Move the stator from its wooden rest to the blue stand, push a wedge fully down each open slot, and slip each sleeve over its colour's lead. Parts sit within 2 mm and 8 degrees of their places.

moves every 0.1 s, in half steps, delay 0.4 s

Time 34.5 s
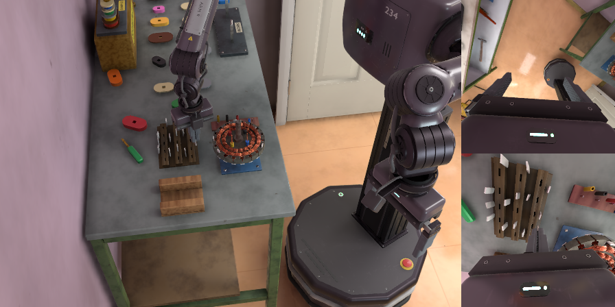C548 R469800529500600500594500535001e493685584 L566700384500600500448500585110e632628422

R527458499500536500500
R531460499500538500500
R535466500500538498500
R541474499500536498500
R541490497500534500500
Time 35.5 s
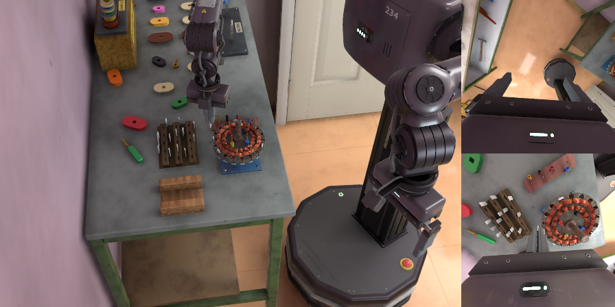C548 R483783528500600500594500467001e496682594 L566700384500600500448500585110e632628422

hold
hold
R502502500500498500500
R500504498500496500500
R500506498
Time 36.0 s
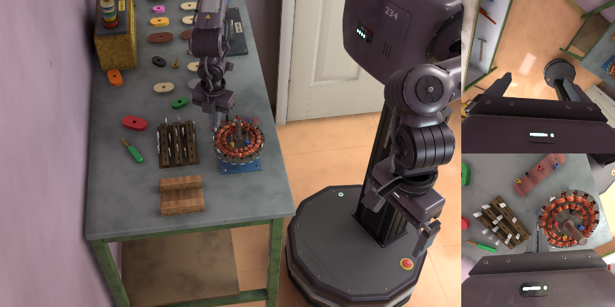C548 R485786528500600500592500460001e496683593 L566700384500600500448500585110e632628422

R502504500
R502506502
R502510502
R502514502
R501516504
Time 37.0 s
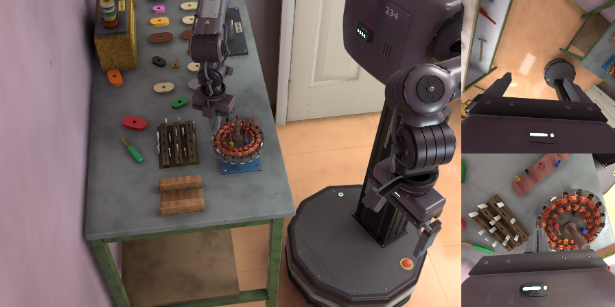C548 R485790528499600500592500461001e495685592 L566700384500600500448500585110e632628422

R503506505500500498510
R503506505500500498509
hold
R503506505500500500500
hold
hold
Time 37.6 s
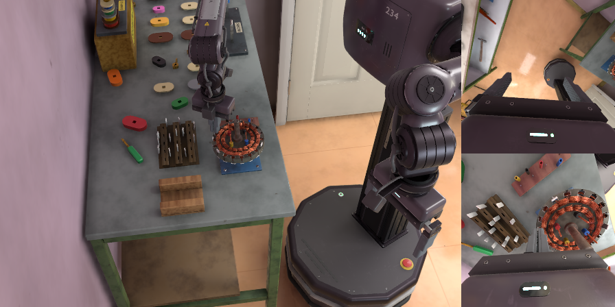C548 R485791528500600500592500461001e495685592 L566700384500600500448500585110e632628422

R500490500
R500474500
R498472502
R493486505
R493500505
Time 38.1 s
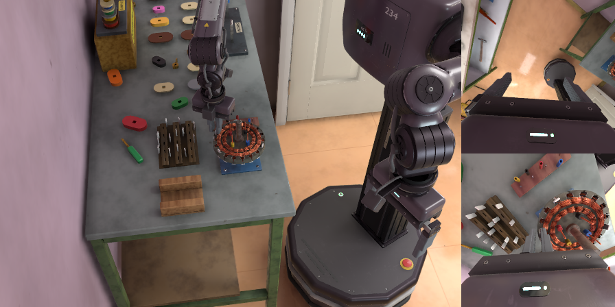C548 R485792528500600500592500461010e495686592 L566700384500600500448500585110e632628422

R497510504
R500514502
R500512502
R500516502
R500520502
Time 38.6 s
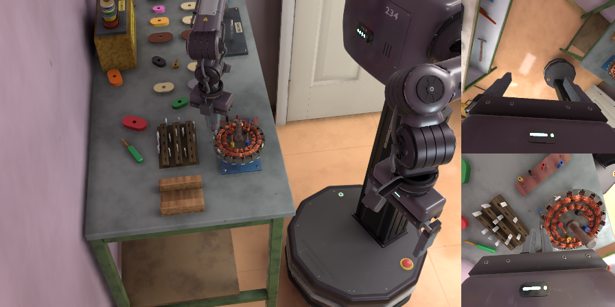C548 R483788528500600500592500461010e495684593 L566700384500600500448500585110e632628422

R500520502
R500520502
R502518502
hold
R504504503
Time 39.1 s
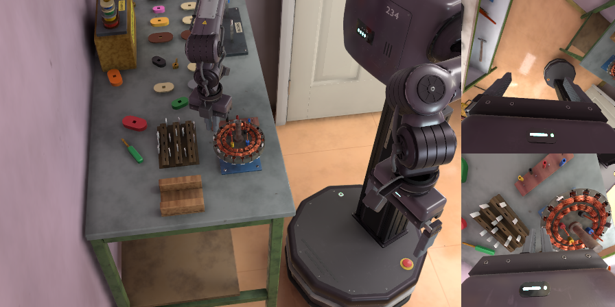C548 R483791529500600500592500461010e495685592 L567700384500600500448500585110e632628422

R503490505e498488498
R492476509500492500500
R470466519500480500500
R457484527500470500500
R450524530500466500500
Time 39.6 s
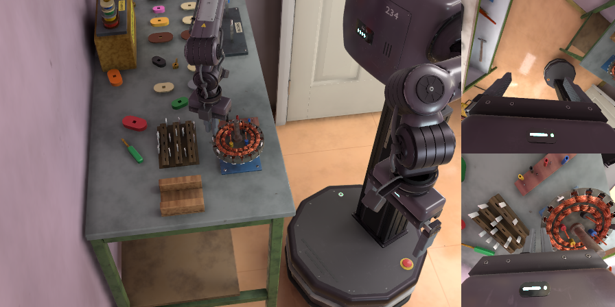C548 R482793529500600500592500461010e495685592 L566700384500600500448500585110e632628422

R453552526500466500500
R464560518500468502500
R480552511500474502500
R493536507500484500500
R500520502500492500500
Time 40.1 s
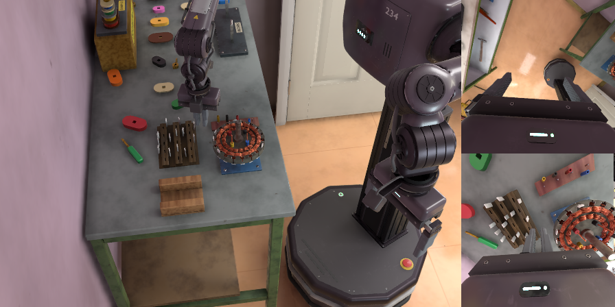C548 R473791534500600500598500481010e496683593 L566700384500600500448500585110e632628422

R502506500
hold
hold
hold
R502506500
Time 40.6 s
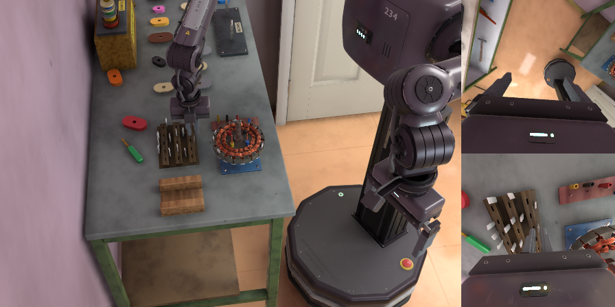C548 R468803536501600500600499502010e495688589 L566700384500600500448500585110e632628422

R502512502498502502500
R502514502
R502510500500500500500
hold
hold
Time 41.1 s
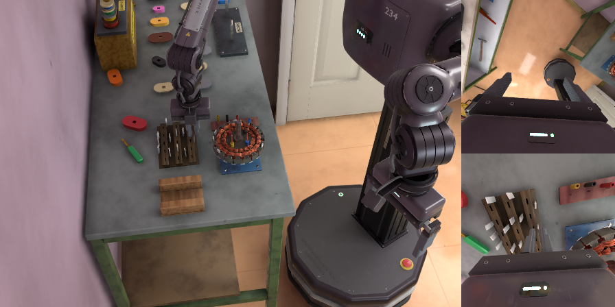C548 R468805536500600500600500501010e495689589 L566700384500600500448500585110e632628422

R502500502500500500490
hold
hold
hold
R502496500
R502486500
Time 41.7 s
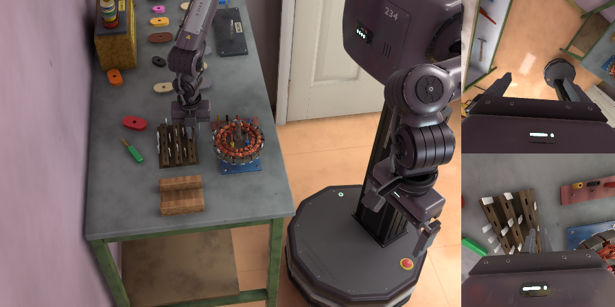C548 R468806536500600500600500501010e495690589 L566700384500600500448500585110e632628422

R502472500500502500500e500484502
R504460501500512500500e499478504
R504452503500524500500
R510450502500530500500
R518450499500532500500
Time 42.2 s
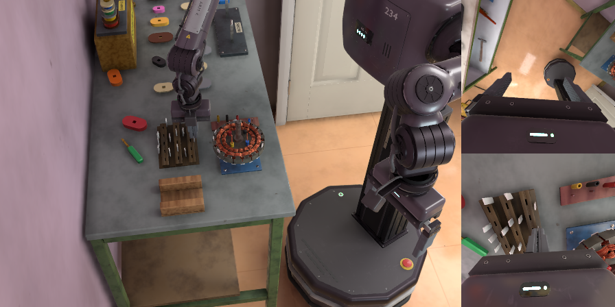C548 R468804536500600500600500501001e495688589 L566700384500600500448500585110e632628422

R527452497500532500500
R535458496500534500500
R540462495500534500500
R541464495500532500500
R546470494500532498500
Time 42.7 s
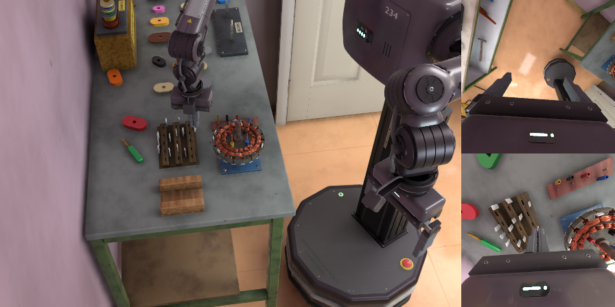C548 R470793536500600499598500479001e496684594 L566700384500600500448500585110e632628422

R548482492500532498500
R544500494500530500500
R538514495500528500500e496504491
R523520498500518498500
R510516500500510500500
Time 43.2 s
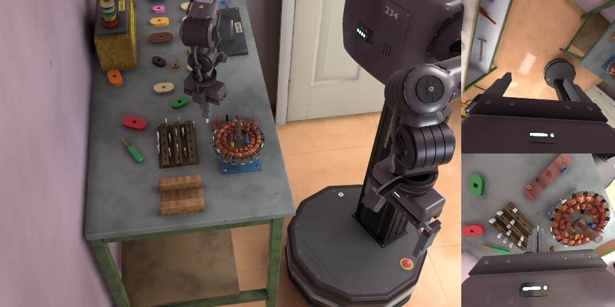C548 R482782534500600500585500447001e498682600 L566700384500600500448500585110e632628422

R506510501
hold
hold
hold
R500504500
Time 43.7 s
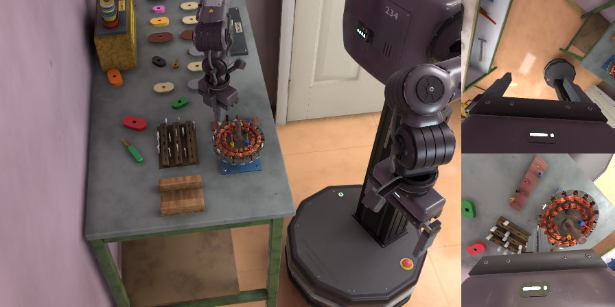C548 R488785533500600500573500432001e498683599 L566700384500600500448500585110e632628422

R500508500
R500510500
R502512502
R501514504
R501516504
R501518504
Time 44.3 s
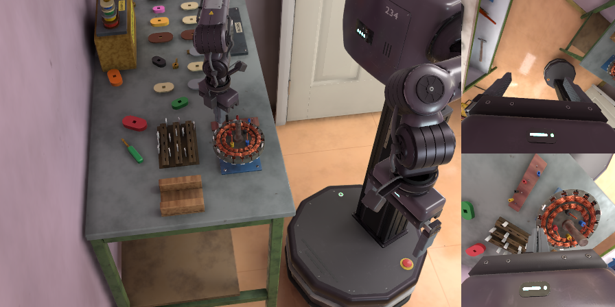C548 R488787533500600500573500432001e497684598 L566700384500600500448500585110e632628422

R503518505
hold
hold
hold
R503504505500500498510
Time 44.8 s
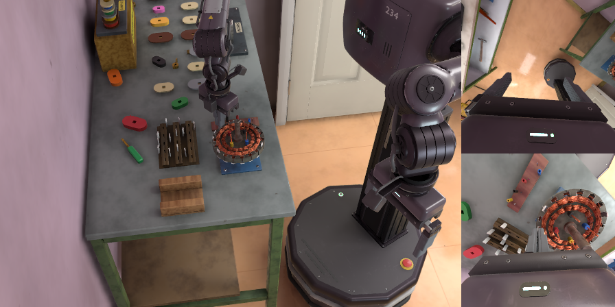C548 R488790533500600500573500432001e497686598 L566700384500600500448500585110e632628422

R503504505500500498509
hold
hold
hold
hold
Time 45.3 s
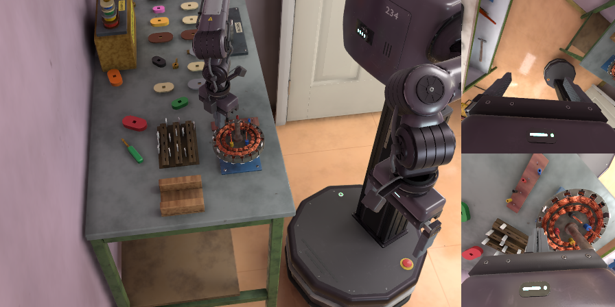C548 R488791533500600500573500432001e497686598 L566700384500600500448500585110e632628422

R502496502
R502484500
R500472500
R495480505
R493494507
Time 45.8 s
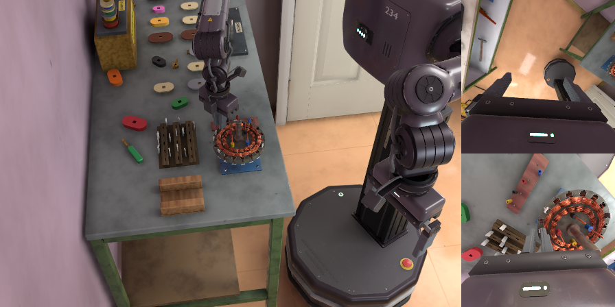C548 R488792533500600500573500432010e497686598 L566700384500600500448500585110e632628422

R495506505
R497512504
R499516504
R502516502
R502522502
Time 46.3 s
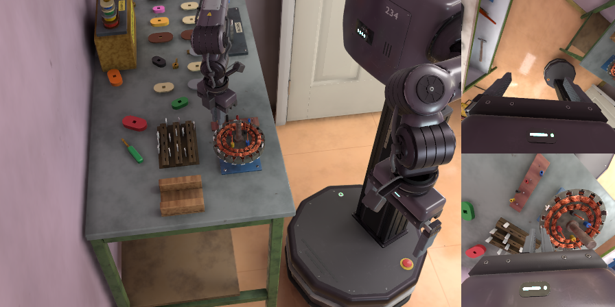C548 R487789534500600500573500432010e498685599 L566700384500600500448500585110e632628422

R499522504
R499516504
hold
R504496501
R502482500500496500500
